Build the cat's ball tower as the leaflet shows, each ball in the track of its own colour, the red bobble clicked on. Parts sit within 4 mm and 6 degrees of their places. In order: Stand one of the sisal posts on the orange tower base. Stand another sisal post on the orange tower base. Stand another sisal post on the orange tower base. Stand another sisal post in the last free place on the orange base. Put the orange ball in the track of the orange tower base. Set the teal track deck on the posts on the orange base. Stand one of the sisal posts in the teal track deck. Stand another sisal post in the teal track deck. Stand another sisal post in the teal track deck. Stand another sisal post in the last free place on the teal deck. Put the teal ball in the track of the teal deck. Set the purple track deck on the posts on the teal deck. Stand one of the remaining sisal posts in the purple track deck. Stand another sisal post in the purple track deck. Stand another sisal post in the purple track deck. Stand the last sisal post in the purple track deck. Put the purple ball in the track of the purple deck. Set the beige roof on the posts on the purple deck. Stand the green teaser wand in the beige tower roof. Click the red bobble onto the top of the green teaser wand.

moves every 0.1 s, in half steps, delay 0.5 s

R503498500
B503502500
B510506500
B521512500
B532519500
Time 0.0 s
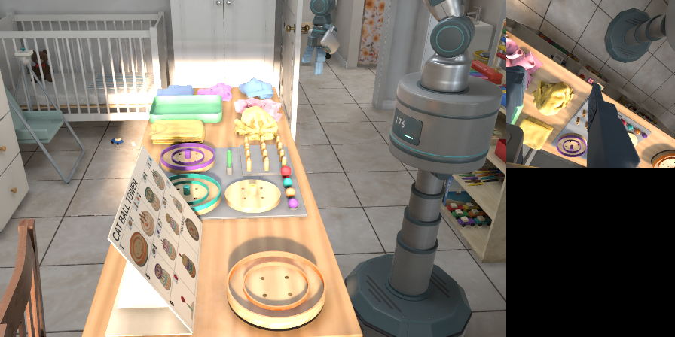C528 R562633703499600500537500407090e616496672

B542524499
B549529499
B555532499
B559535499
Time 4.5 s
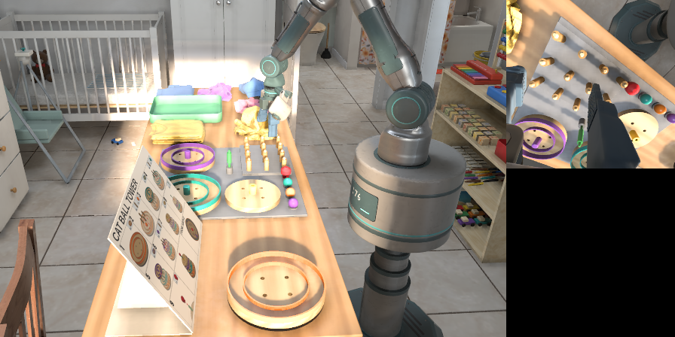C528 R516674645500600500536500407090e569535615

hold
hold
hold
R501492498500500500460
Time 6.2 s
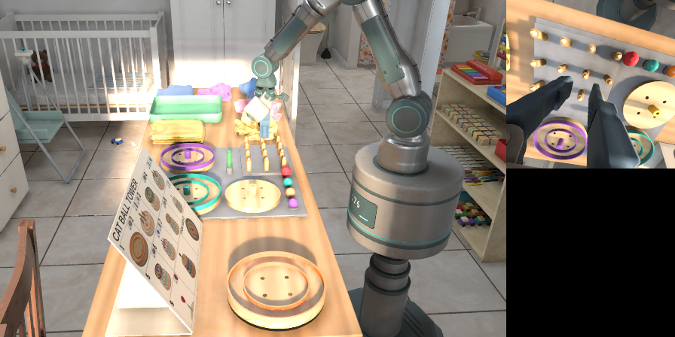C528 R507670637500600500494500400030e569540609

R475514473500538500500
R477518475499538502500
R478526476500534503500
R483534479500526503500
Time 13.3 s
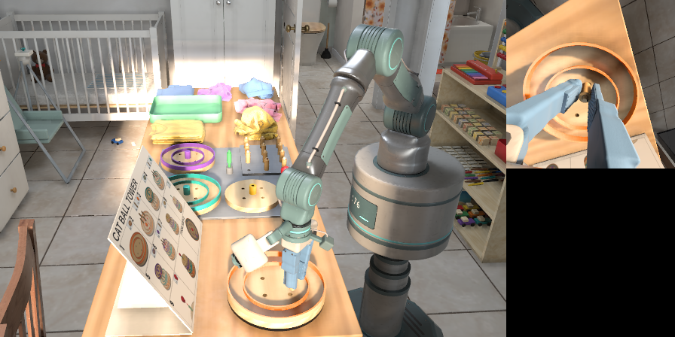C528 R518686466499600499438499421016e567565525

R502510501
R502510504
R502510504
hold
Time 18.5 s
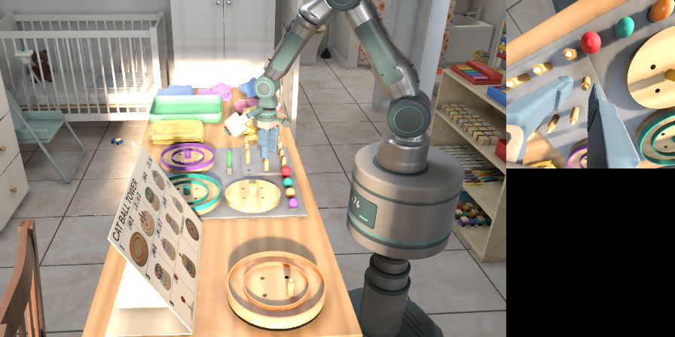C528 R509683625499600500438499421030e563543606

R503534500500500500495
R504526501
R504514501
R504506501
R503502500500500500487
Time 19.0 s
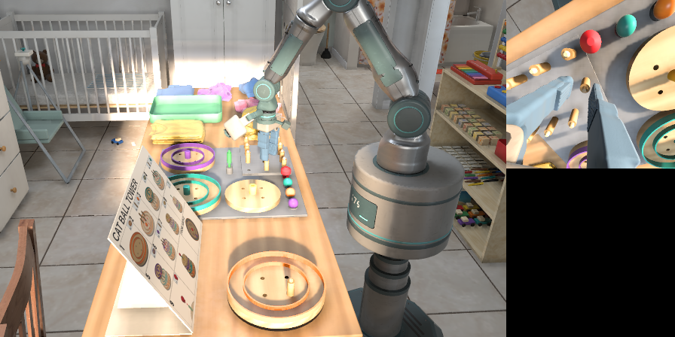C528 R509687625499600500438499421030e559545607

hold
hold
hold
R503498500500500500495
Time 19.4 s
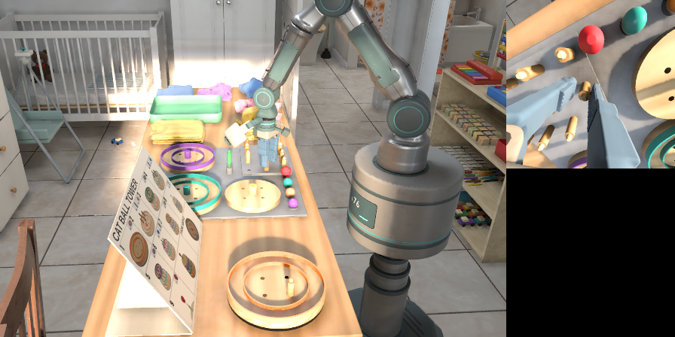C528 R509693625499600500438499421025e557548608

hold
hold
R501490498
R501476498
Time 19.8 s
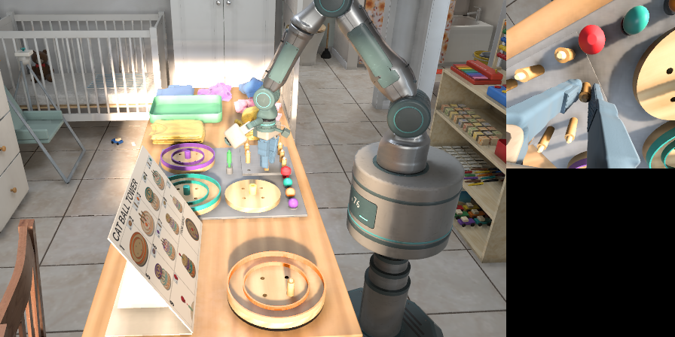C528 R510693625500600500438499421016e556548608

R501460486
R500448460
R500448427
R498460400
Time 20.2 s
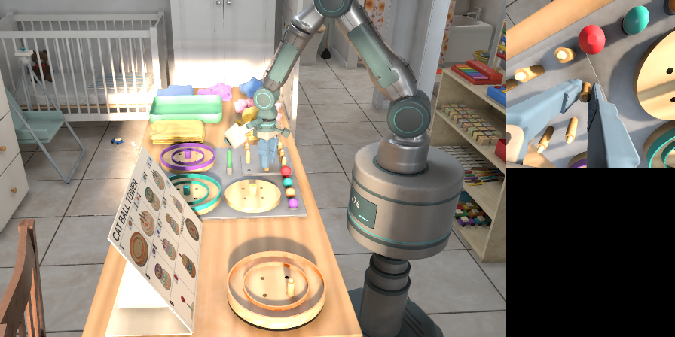C528 R510693625500600499438499421016e556548608

R498476385500500500500
R494488380
R497494379
R498494378
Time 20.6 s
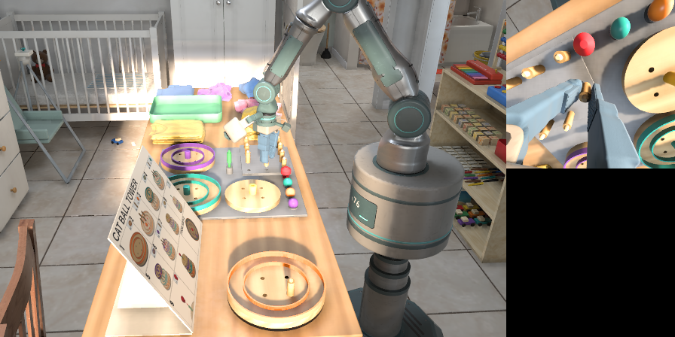C528 R509684618499600500438500421016e562542602

R498494378
R496496376
R495498378
R495496378
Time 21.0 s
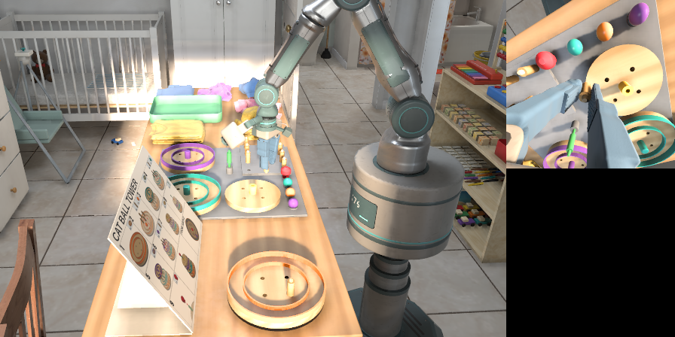C528 R508681594500600501438500421016e564540590

R495496378
R495496378
R495496378
R495496378
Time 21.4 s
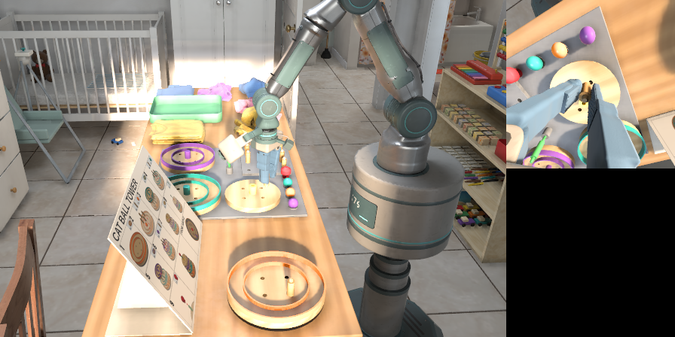C528 R507680570500600501438500421016e564541578

R495496378
R495496378496500502500
R494496380
R496498381
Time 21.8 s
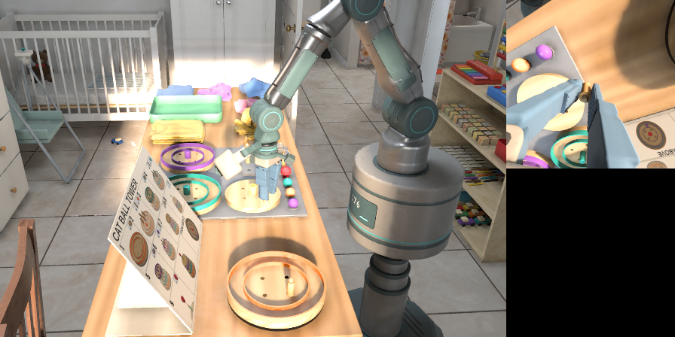C528 R505679545500600500438500421016e563543567

R494498380
R494496380
R494496380
R496496381
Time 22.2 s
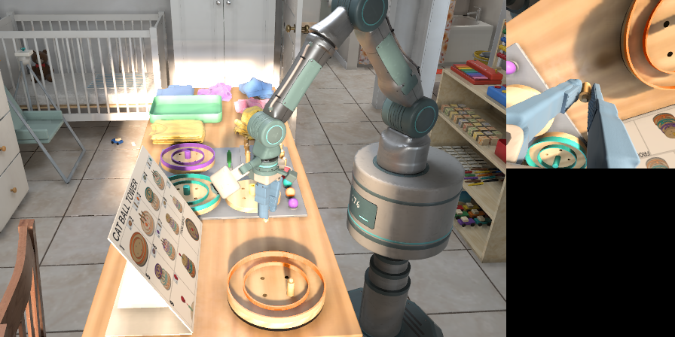C528 R504679520499600500438499421016e563548555

R496502384
R495508385
R496518396
R498530420
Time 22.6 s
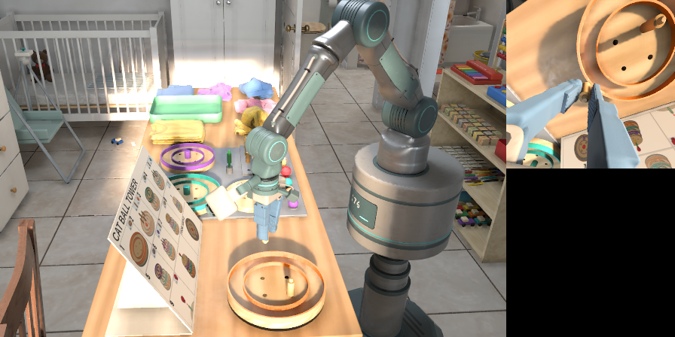C528 R503678495500600499438499421016e561555542

R499536449
R500534477
R499522494
hold
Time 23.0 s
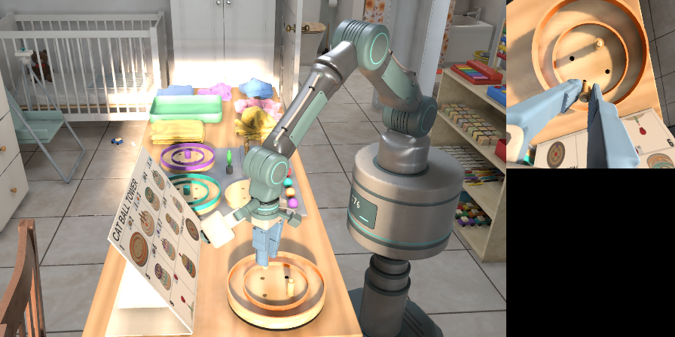C528 R502680472500600500438500421016e559566529

hold
hold
R502500504
R502504504
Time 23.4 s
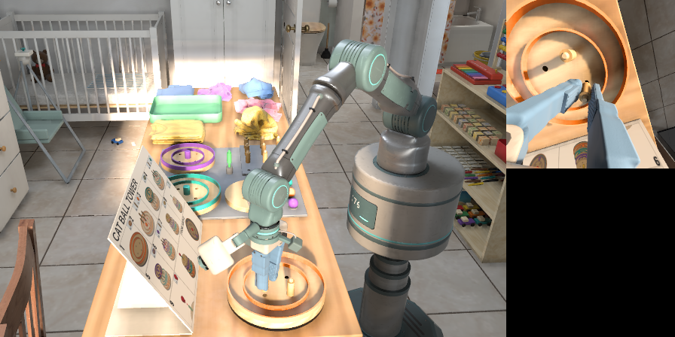C528 R501687465500600499438499421016e558574524

R503506502
R503508502499500502500
R503508502
R502510504
R500508503
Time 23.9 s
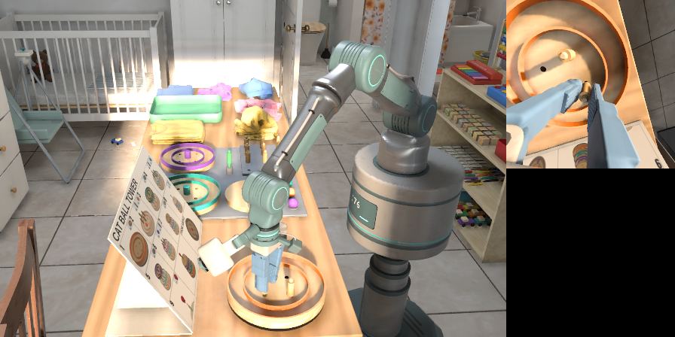C528 R501688465500600499438499421016e558574524

hold
hold
R500500503500500500511
hold
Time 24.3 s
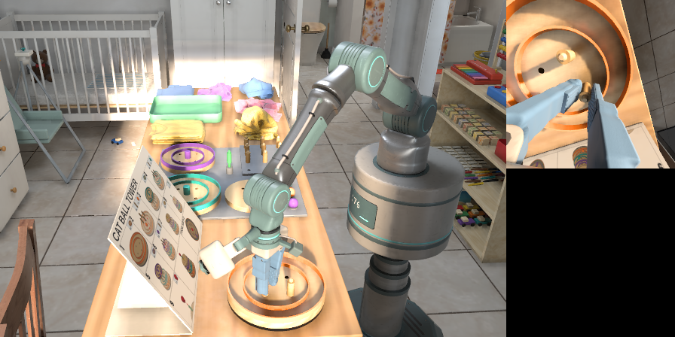C528 R501690465499600498438498421016e557574524

hold
hold
R502490501
R500476500
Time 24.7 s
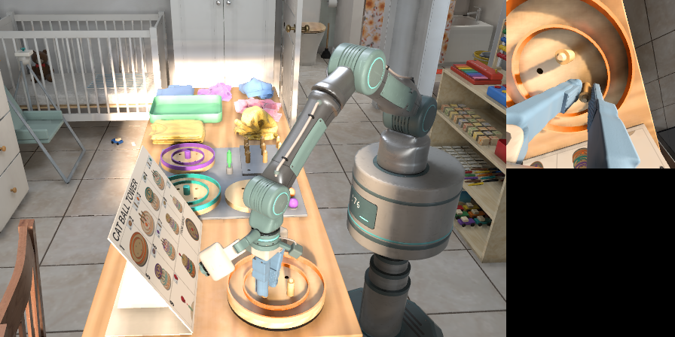C528 R501691465499600498438498421016e557575524

R500456500500500500503
R499428504
R501416521500502500500
R508424559500508500500
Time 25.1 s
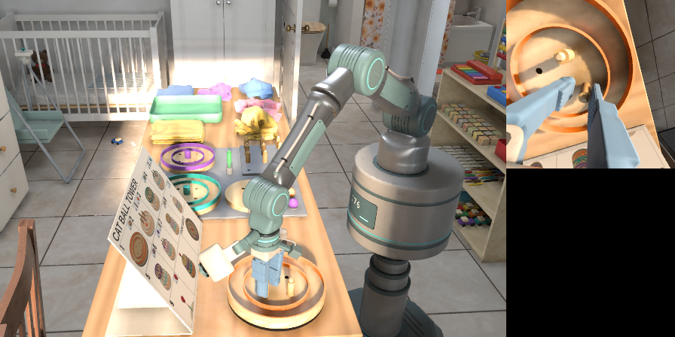C528 R501691465499600498438498421027e557575524

R514446597500512500500
R515468615500512500500
R516484621500512500500
R516496621501514498500
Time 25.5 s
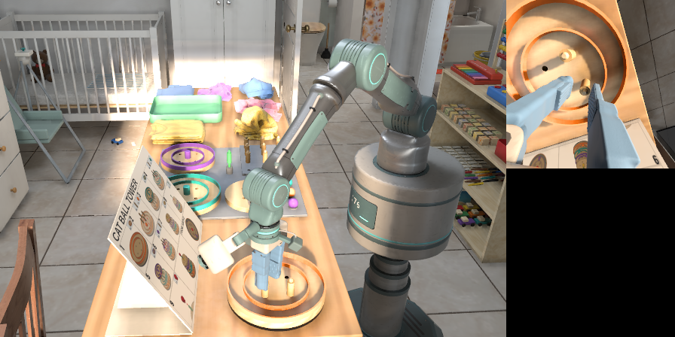C528 R501681465499600498438498421030e560569527

R518498622501514498500
R518498622501512498500
R518498622501512498500
R518498622501512498500
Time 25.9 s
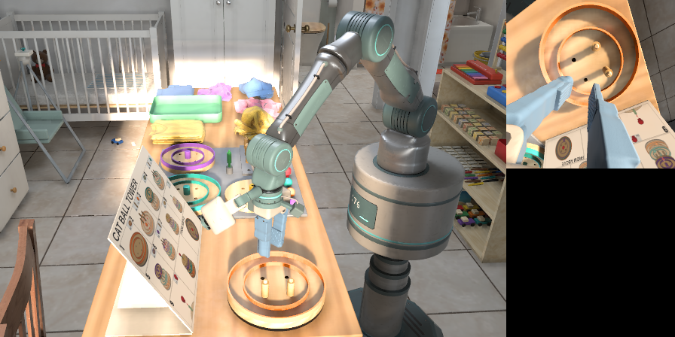C528 R504672484499600498433498426030e564554540

R518500622503512500500
R518500622503512500500
R518500622503514500500
R516498621501514498500
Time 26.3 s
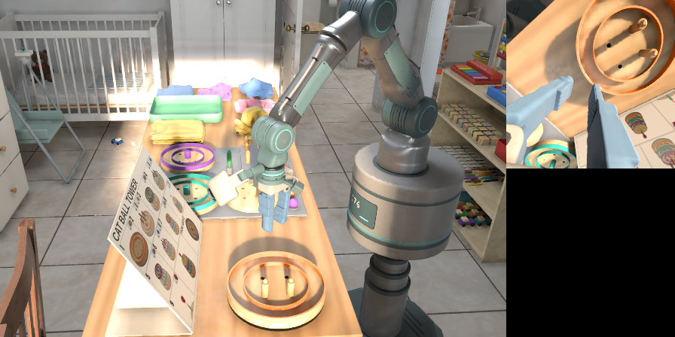C528 R507672508499600498426498433030e567545553

R517498619501512498500
R517498619503512500500
R518500622503512500500
R516498621502512501500
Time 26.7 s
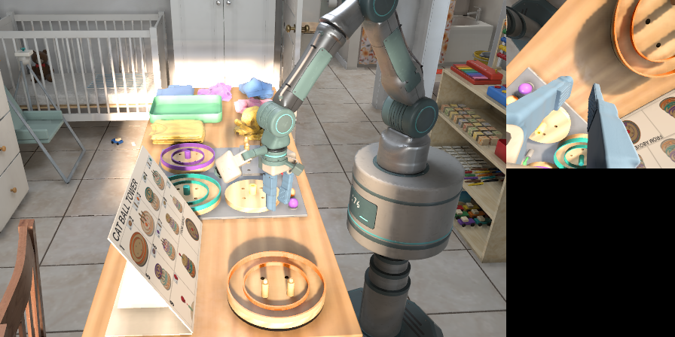C528 R511672532499600498420498440030e570540565

R516498621503512500500
R517498619503514500500
R517500619503514500500
R516500621503514500500
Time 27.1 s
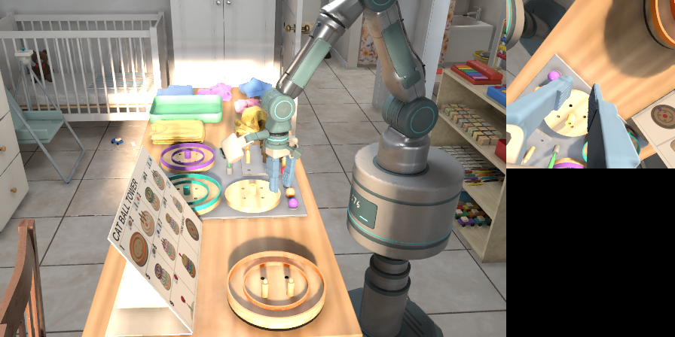C528 R514673556499600498415499448030e574536576

R516500621503512500500
R516502621503512500500
R517504619503512500500
R517510616503512500500
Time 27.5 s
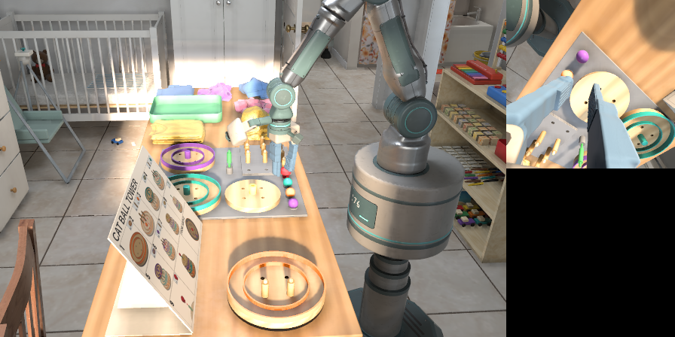C528 R518673581499600498410499456030e577534586

R515520605503512500500
R511534584503508500500
R507540556503504500500
R504534528503502500500
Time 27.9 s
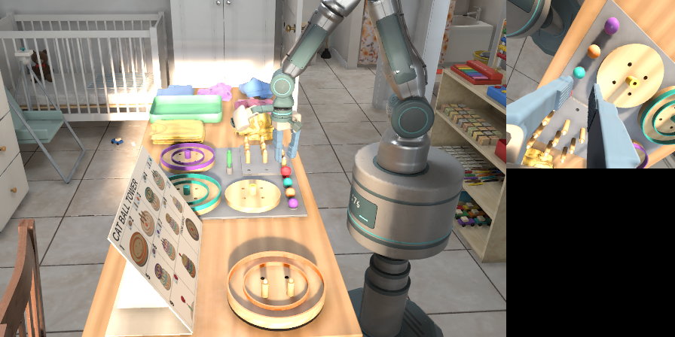C528 R521674605499600498407499464030e577534596

R503522510
R502510501
hold
hold
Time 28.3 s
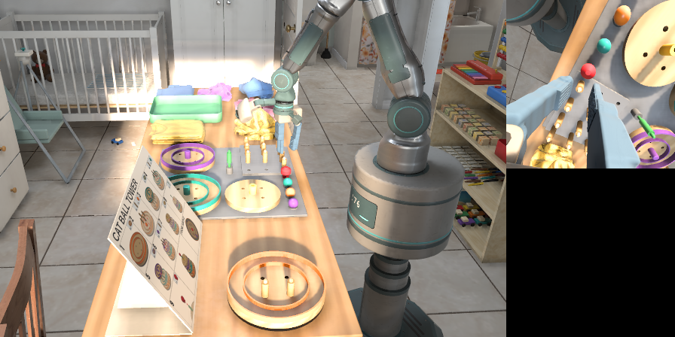C528 R524679624499600498404499471030e573537605

R501498498
R501508498
R500520500
R500532500
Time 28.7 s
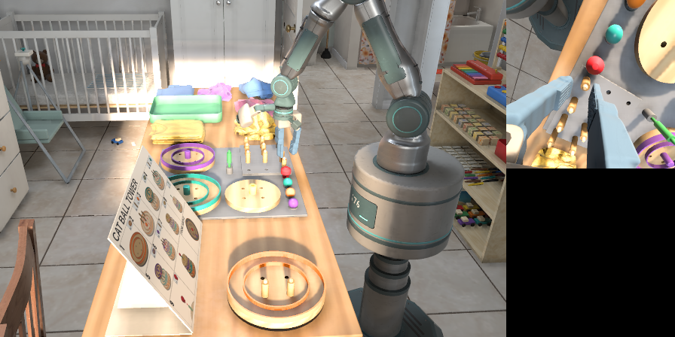C528 R524683627500600499404500471030e570539607

R501536498502500501495
R504532498
R507522498
R507512500
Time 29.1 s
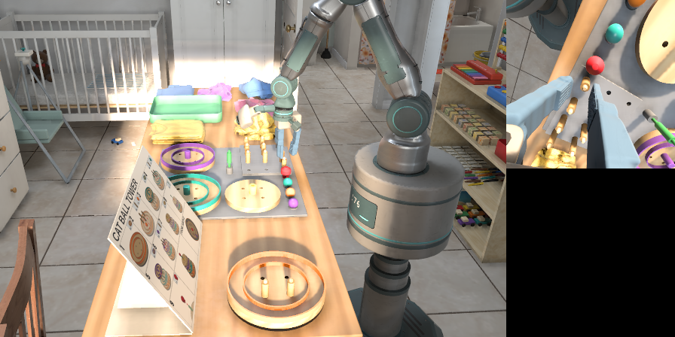C528 R524685627500600500404500471030e569540608

R504504501500500500487
hold
hold
hold
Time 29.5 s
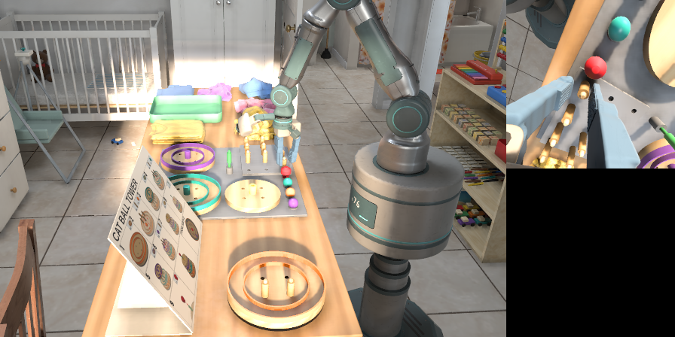C528 R524692627499600500404500471025e563543610

R503498500500500500495
hold
hold
R501492498
R501478498
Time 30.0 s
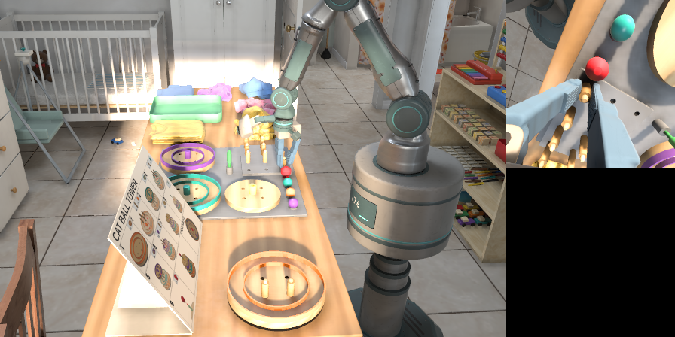C528 R524693627500600500404500471016e563544610

R502460494
R501438483
R496432462
R489442429500498500500
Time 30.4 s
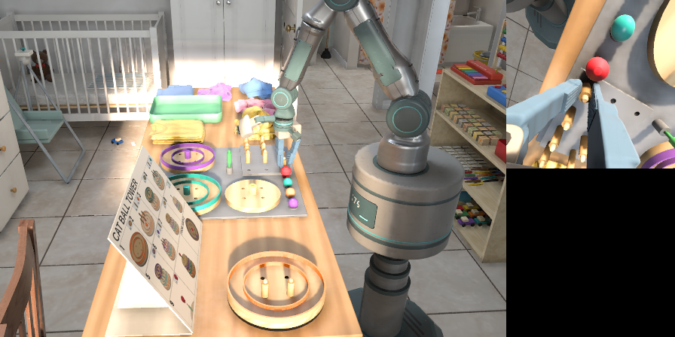C528 R524693627500600500404500471016e563544610

R485462401
R484480387
R484490382497498500500
R484496382
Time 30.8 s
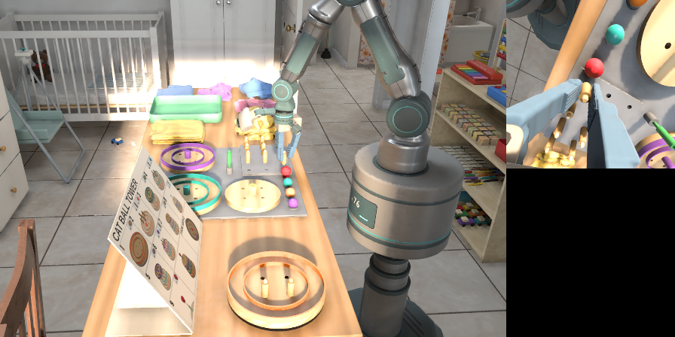C528 R524682624499600500404500471016e571538605

R484496382497498500500
R484498382497498500500
R484498382
R482498383499498502500
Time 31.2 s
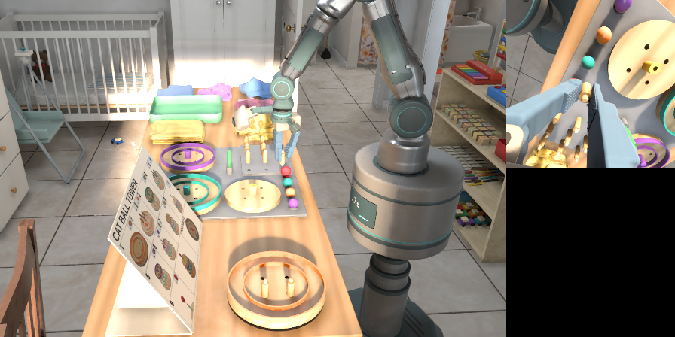C528 R520677605500600501405500470016e574535596

R482498383
R482498383497498500500
R483498384497498500500
R483498384497498500500
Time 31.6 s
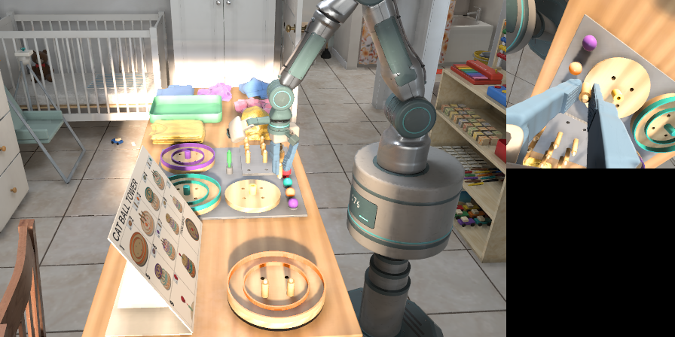C528 R517677582500600501405500469016e573536586

R484498382497498500500
R483498381497498500500
R482500383
R480500384497498500500
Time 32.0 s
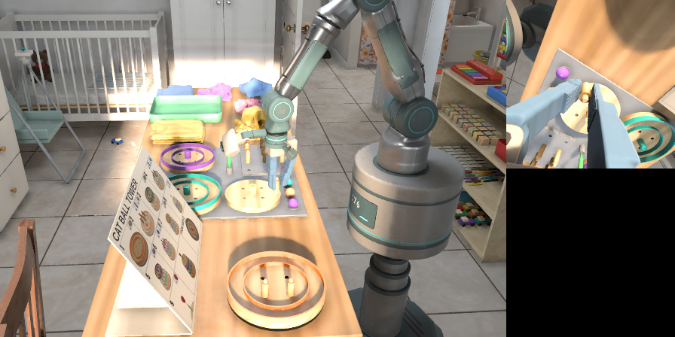C528 R512676555500600501406500467016e569538573

R482498385
R483498384497498500500
R483500384499498502500
R482502385499498502500
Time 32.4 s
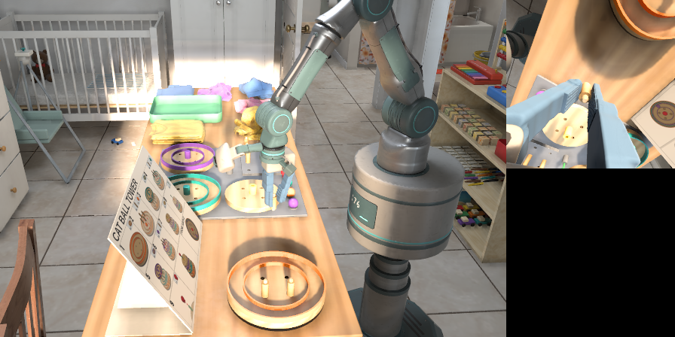C528 R509676535500600501406500466016e567541564

R481506387
R483514391497498500500
R485526405
R491540433
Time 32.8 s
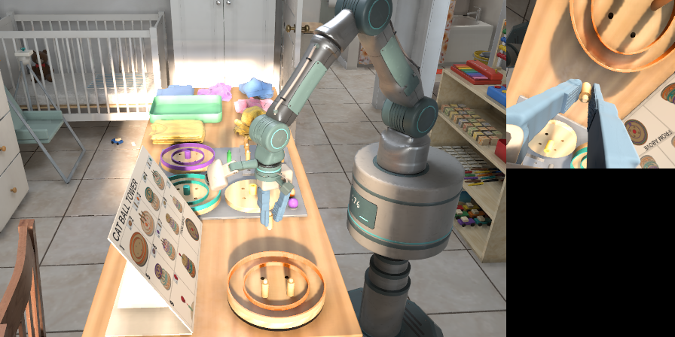C528 R505676508500600500406500465016e563550549

R495546464
R498538486
R498522499
R500508503
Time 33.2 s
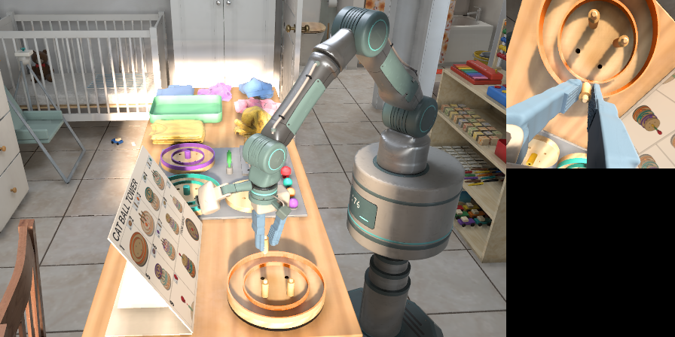C528 R501679486500600500407500463016e560560537

hold
hold
R500498503500498500500
R500500503
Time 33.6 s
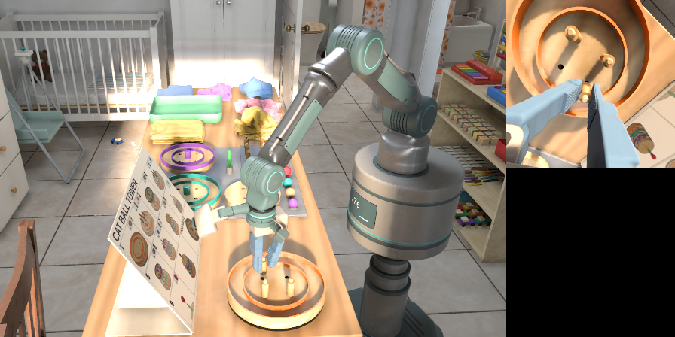C528 R500687480500600499407499463016e557566532

R501504506499498502500
R501506506499500502500
R502508504
R502510501
R502510501
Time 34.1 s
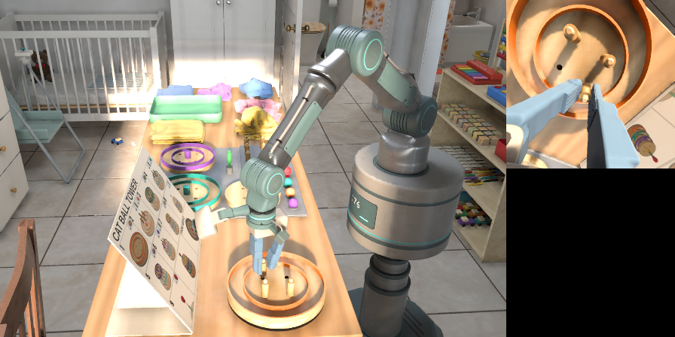C528 R500688480500600499407499463016e557567532

R500506503
R500500503
hold
hold
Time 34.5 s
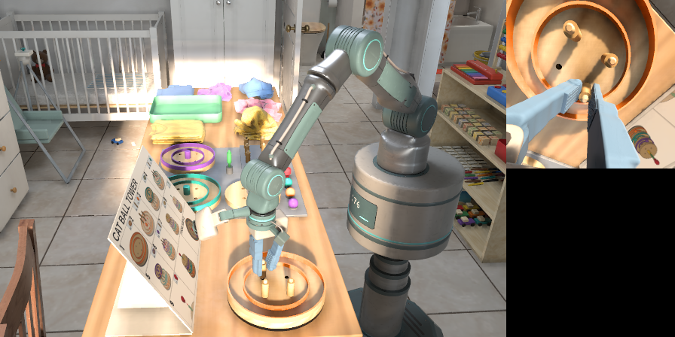C528 R500690481499600499407499463016e556567532

R500500503500500500511
hold
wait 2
R502490501
R499478502
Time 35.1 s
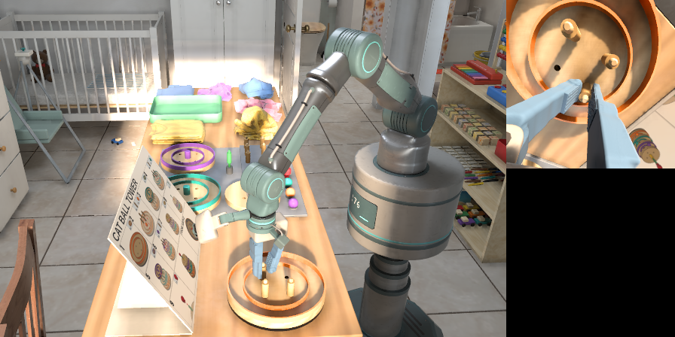C528 R500691481499600499407499463016e556568531

R496460502500500500503
R497436508
R499424524500498500500
R499430560500496500500
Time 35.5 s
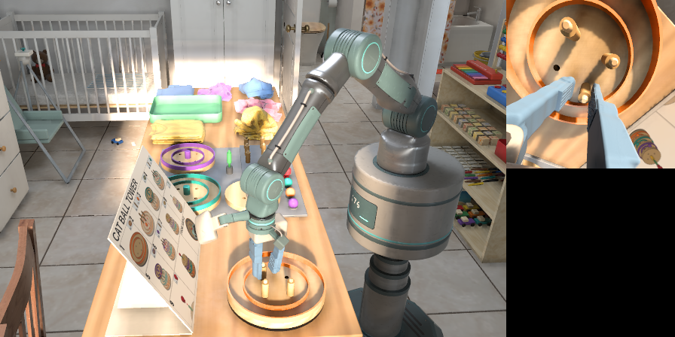C528 R500691481499600499407499463027e556568531

R497450593500494500500
R495472612500492500500
R496486618500492500500
R496494618501492498500
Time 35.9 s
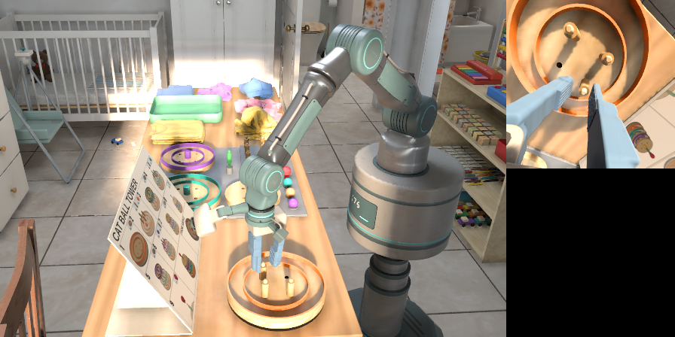C528 R499682481499600499407499463030e559562535

R496496618501494498500
R496496618501494498500
R497496619502494501500
R497498619503492500500
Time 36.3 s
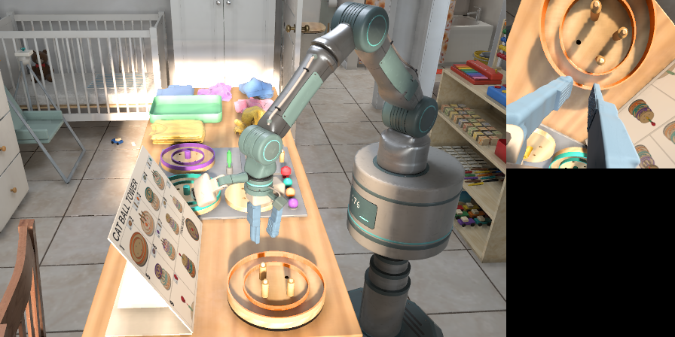C528 R498674500499600499409498458030e561552547

R496498618503492500500
R496498618501492498500
R496498618500494500500
R497498616502494501500
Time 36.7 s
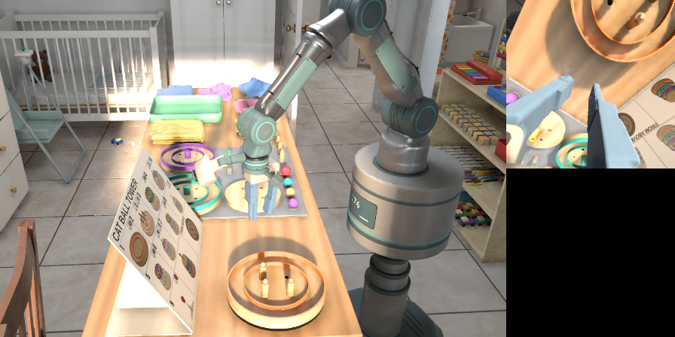C528 R497673523499600498411499454030e562546559

R497496616503494500500
R497496616503492500500
R496498618503492500500
R497498616502492501500
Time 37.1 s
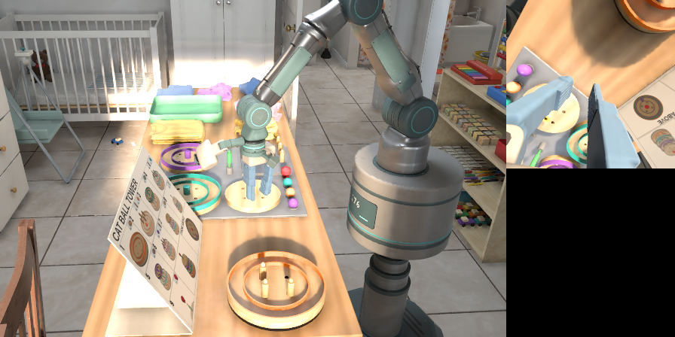C528 R497674547500600499414499449030e562543571

R495498615502494501500
R495498615501494498500
R497498616501492498500
R497498616503492500500
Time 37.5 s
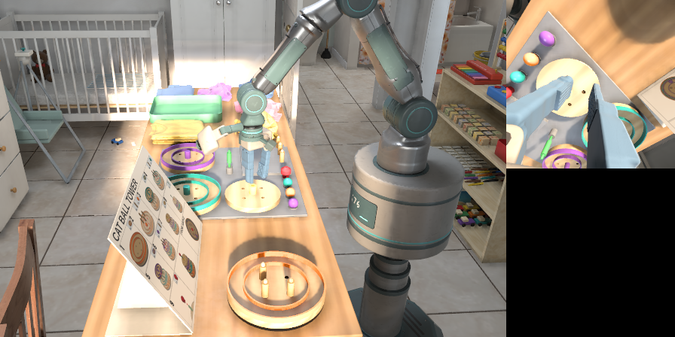C528 R496673571499600499417499445030e562541581

R497496616502492501500
R495498615503494500500
R496504613503494500500
R496512610503494500500
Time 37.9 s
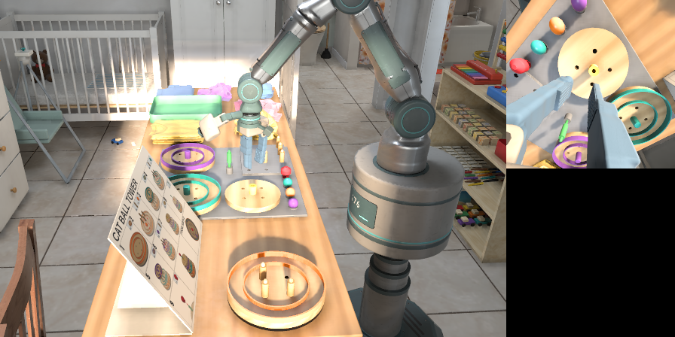C528 R495674595500600498419499441030e561542592

R496518600502494501500
R498530579502494501500
R500536553
R501534526
